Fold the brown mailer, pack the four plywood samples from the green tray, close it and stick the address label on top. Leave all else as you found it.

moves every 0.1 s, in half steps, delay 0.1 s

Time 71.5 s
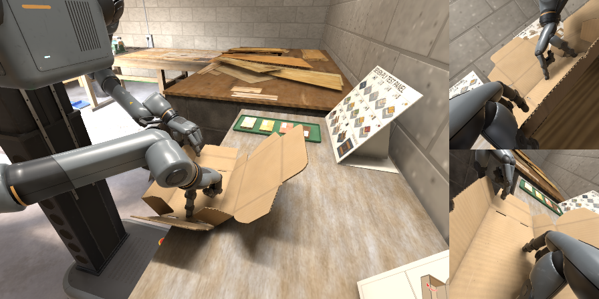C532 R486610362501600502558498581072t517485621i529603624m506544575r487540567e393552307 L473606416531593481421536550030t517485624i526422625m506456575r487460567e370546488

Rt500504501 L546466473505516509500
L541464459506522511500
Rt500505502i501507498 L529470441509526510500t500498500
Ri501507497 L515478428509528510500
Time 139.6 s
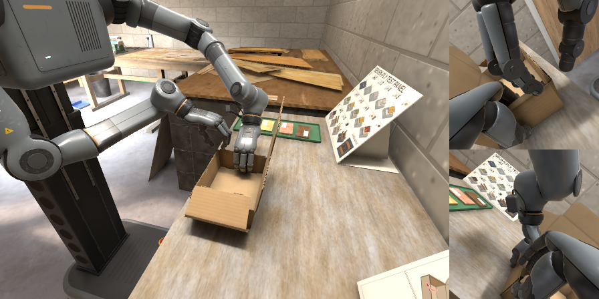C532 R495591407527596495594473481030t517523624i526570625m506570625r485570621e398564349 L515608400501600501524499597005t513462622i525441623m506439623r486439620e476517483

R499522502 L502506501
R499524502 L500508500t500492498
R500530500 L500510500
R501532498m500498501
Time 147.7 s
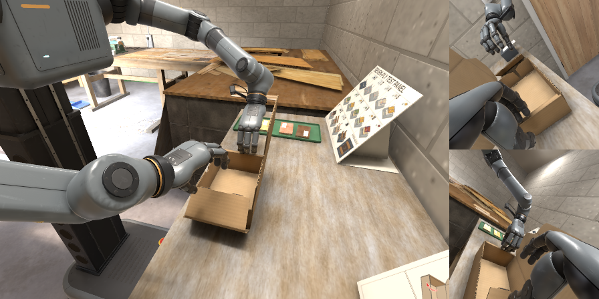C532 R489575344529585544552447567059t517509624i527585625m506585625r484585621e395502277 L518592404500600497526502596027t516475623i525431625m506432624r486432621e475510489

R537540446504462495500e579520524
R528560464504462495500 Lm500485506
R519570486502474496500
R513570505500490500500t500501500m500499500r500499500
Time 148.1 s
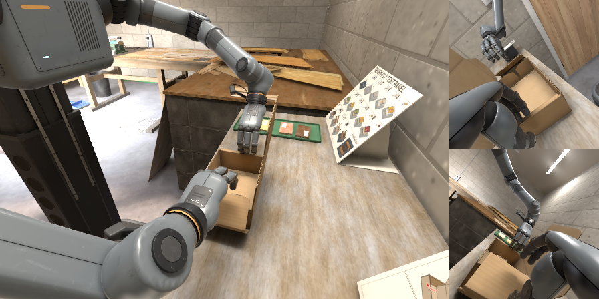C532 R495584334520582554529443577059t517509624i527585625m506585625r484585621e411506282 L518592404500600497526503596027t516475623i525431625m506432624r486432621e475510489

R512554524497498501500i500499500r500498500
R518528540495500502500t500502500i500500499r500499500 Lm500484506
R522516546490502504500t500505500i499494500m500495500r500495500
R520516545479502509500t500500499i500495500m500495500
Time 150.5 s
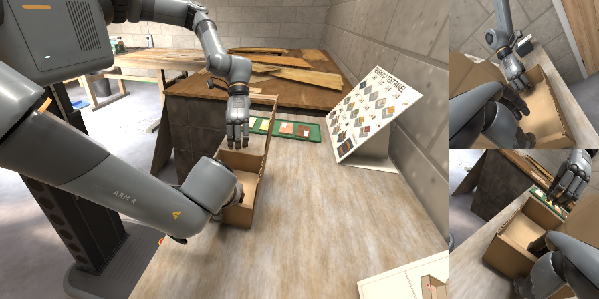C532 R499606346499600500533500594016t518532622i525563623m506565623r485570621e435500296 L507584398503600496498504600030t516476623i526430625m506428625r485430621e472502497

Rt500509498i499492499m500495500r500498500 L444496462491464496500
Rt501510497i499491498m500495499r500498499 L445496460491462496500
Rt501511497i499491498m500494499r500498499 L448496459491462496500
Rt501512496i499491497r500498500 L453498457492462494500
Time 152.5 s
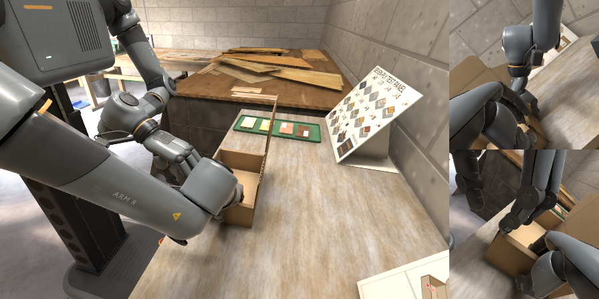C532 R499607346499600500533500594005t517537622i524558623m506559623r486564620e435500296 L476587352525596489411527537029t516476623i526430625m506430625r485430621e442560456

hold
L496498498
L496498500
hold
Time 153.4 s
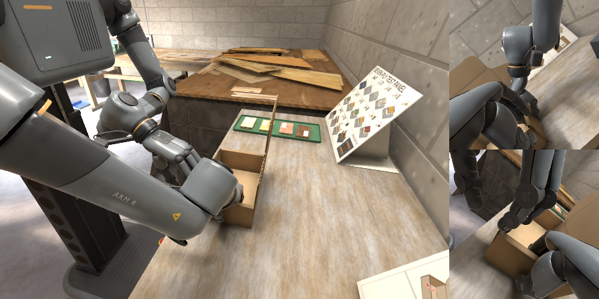C532 R499607346499600500533500594005t517537622i524557624m506559623r486564620e435500296 L476587352525596489411527537029t516476623i526430625m506430625r485430621e442560456

L519522495
Rr500499500 L506526496
R500502500m500494498 L498526499
R500504500 L497526501e501500503
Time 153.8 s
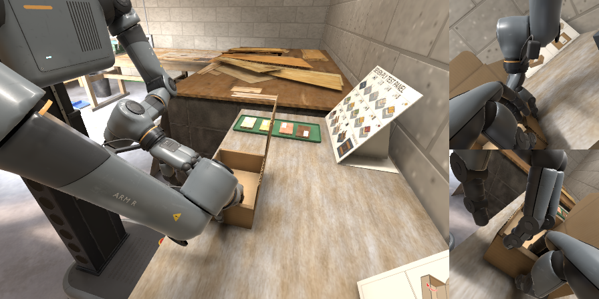C532 R499607346499600500533500594005t517536623i524557624m506558623r486563620e435500296 L479592351525596490411527536029t516476623i526430625m506430625r485430621e442560455

R500506500 L499526502e501498503
R500508500 L501532503e497500501
R500508500 L502534501501498503500e497502501
L499536502m500502502
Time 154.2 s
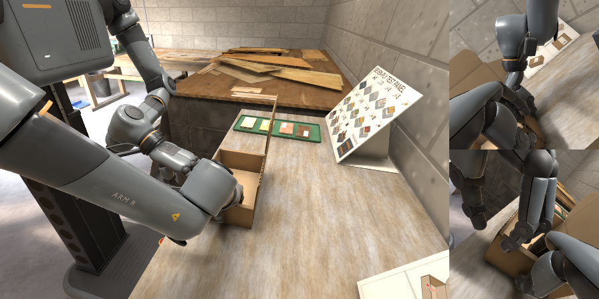C532 R499607346500600500533500594005t517536623i524557624m506558624r486562620e435500297 L479594351528595488411530536030t516476623i526430625m506429623r485430621e442559455

Lm500502503
L501532503
Lm500503504
hold
Lm500504505
hold
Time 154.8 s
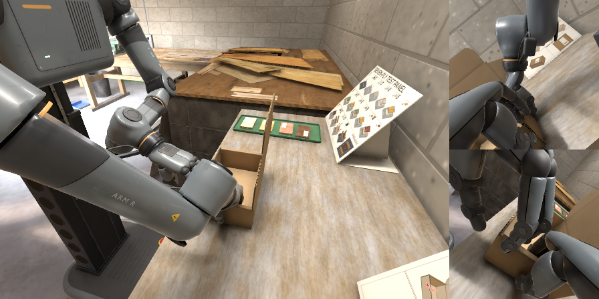C532 R499607346500600500533500594005t516536623i524557624m506558624r486562620e435501297 L479594350529595488412531535030t516476623i526430625m506429623r485430621e442559455

hold
R502504501t501508498i500495499
R504502502t500503499i500498499m500498499
R504502500t500499500i500501500m500501500
R506502500i500502500m500502500r500502500
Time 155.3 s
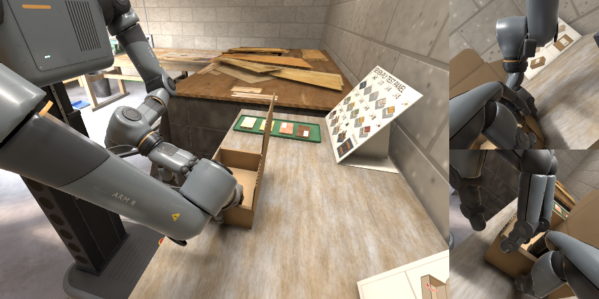C532 R499607346500600500533500594006t516535623i524557624m506558624r486562620e435501297 L479594350529595488412532535029t516476623i526430625m506429625r485430621e442559455

R507500499500498500500t500499500i500503500m500503500r500503500
R507494499t500502500i500501500m500501500r500501500 L503530503
R508466497t500499499i500502500m500502500r500503500 L498496504
R504434495t500493500i501507501m500507501r499507500 L496460509m500503502
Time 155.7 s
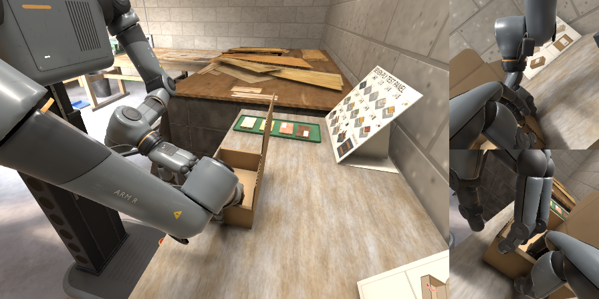C532 R500606346500600500532500595011t516532623i525559624m506560624r486565620e436500297 L479593350529595488412532535029t516476623i526430625m506429625r485430621e442559455

R500416494t501491500i501508501m500508501r499506500 L500446541502500510500
R493414491500502500500t501493501i501507501r500502501 L502454583504500510500m500499498e502494568
R484438482499516502500 L507468603504500510500e501488587
R480466470499530502500i500502500m500501500 L515476604504498510500m500498498e496484589
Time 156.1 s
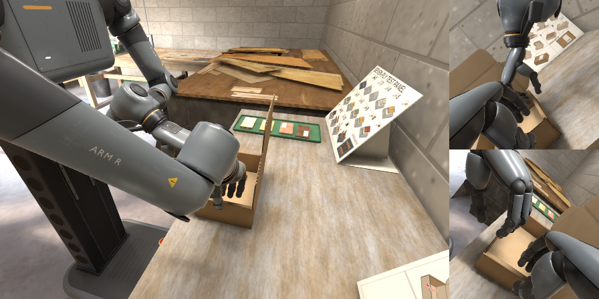C532 R500590344500600500533500594025t517525623i525566625m506567625r485570620e433487293 L478585360523597491410525535028t516476623i526430625m506432627r485430621e442559463

R475482461502534501500 L523486601504498510500e491478589
R471484460502536501500 L526494600504498510500e488472590
R468486463500536500500 L526496600505498509500e485466589
R465486468500536500500 L527494602505498509500e484458586
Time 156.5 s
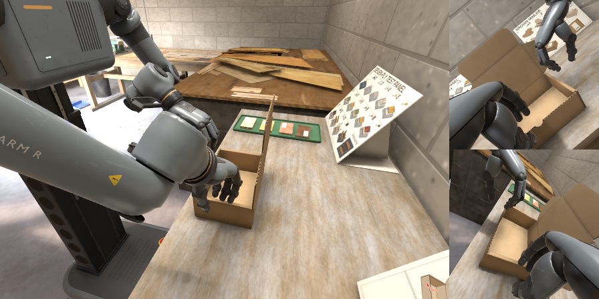C532 R495584337499600500555500583027t517525624i525568625m506568625r485569621e423480287 L483581382515599493408516535029t516476623i526430625m506430625r485430621e440555483

R462488471500536500500 L528494605504498510500e482450586
R462490471500536500500 L529496603504498510500e478444584
R460492471499536502500 L528498600505498509500e478436580
R460494471499536502500 L527496598505498509500e477428575
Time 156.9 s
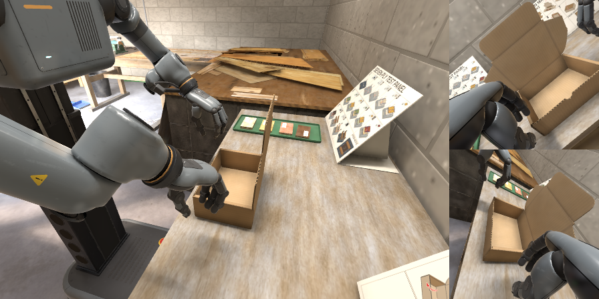C532 R486581330500600500576500565027t517525624i525568625m506568625r485569621e411475282 L489580406507600496406508534029t516476623i526430625m506430625r485430621e436544502

R459494472500536500500 L528496600503498508500e476420568
R461492473500532500500 L526498595503498508500e478420558
R476496484500520500500 L515498558502498505500
R493500495
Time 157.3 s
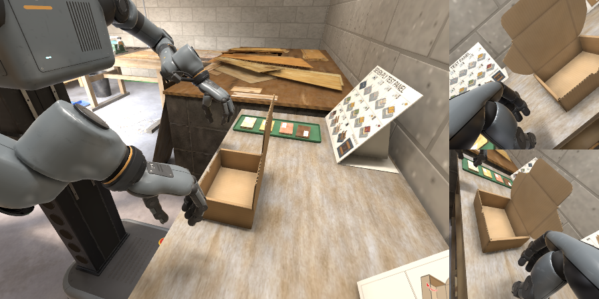C532 R477579323500600500592500540027t517525624i525568625m506568625r485569621e400471280 L495579429501600499406501533029t516476623i526430625m506430625r485430621e431526518

hold
L503502497502500501500
hold
hold
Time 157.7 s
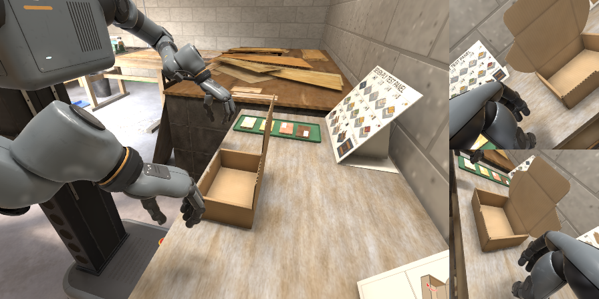C532 R477579323500600500592500539027t517525624i525568625m506568625r485569621e399471280 L495579429500600500406500533029t516476623i526430625m506430625r485430621e430524519

hold
hold
L500500500
Re491508496
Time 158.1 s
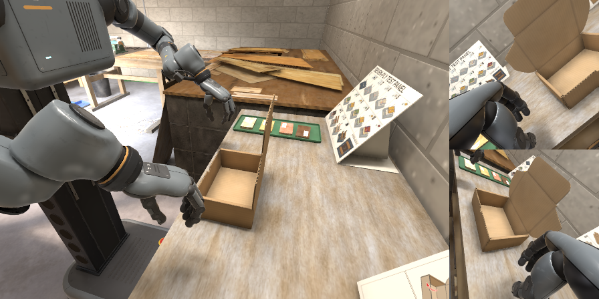C532 R477579323500600500592500539027t517525624i525568625m506568625r485569621e399471280 L495579430500600500406500533029t516476623i526430625m506430625r485430621e431524519

Re483514493
Re483518493
Re483520493
Re482520492
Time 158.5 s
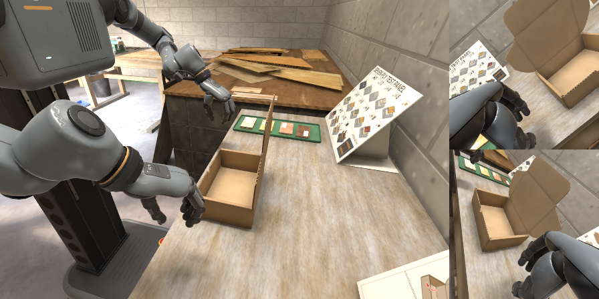C532 R477579323499600500592500539027t517525624i525568625m506568625r485569621e397473279 L495579430500600500405500533029t516476623i526430625m506430625r485430621e431524519

Re482520492
Re479526493
Re479526493
Re481526494
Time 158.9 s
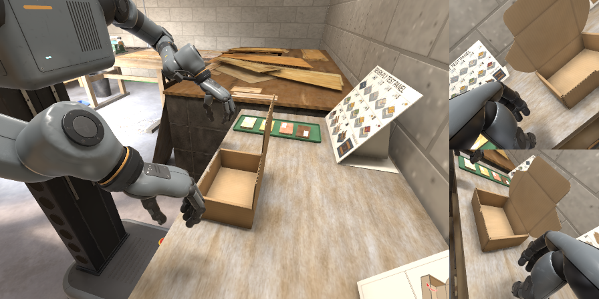C532 R477580323499600501592500539027t517525624i525568625m506568625r485569621e393478277 L495580430500600500405500533029t516476623i526430625m506430625r485430621e431524519

Re481524494
Re480530496
Re482528497
Re482528497
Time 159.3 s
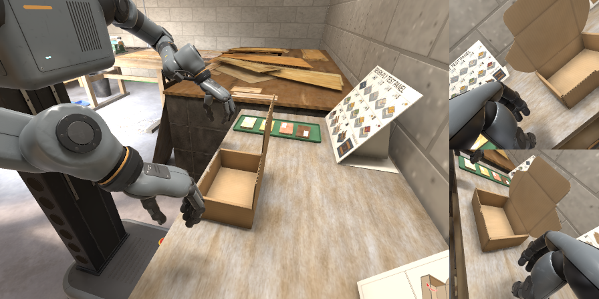C532 R477579323499600501592500539027t517525624i525568625m506568625r485569621e388483276 L495579430500600500405500533029t516476623i526430625m506430625r485430621e431524519

Re480528496
Re483534499
Re483534499
Re482534501
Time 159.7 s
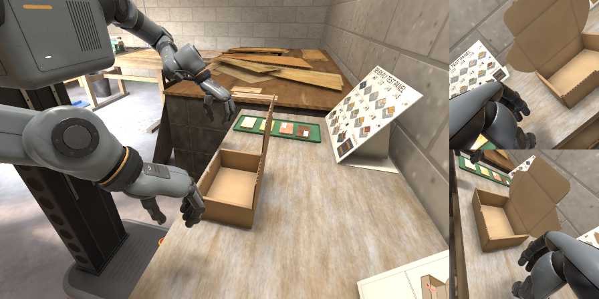C532 R477579323499600501592500539027t517525624i525568625m506568625r485569621e384490275 L495579430500600500406500533029t516476623i526430625m506430625r485430621e431524519

R502498501e478540502
Re477548503
Re478550506
Re477552508
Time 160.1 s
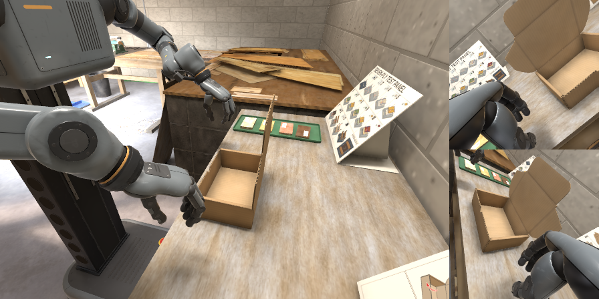C532 R477579323499600501592500539027t517525624i525568625m506568625r485569621e380499276 L495579430500600500406500533029t516476623i526430625m506430625r485430621e431524519

hold
Re497514503
hold
hold
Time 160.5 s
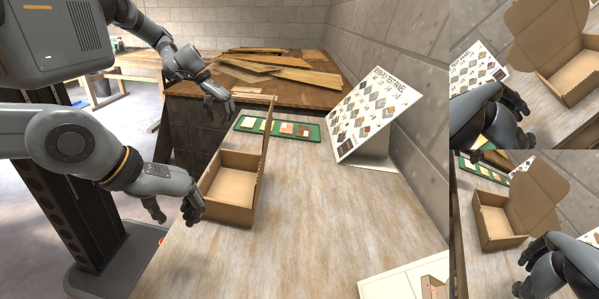C532 R477579323499600501592500539027t517525624i525568625m506568625r485569621e377506277 L495579430500600500406500533029t516476623i526430625m506430625r485430621e431524519

hold
B508500500
B521500500
B533500500
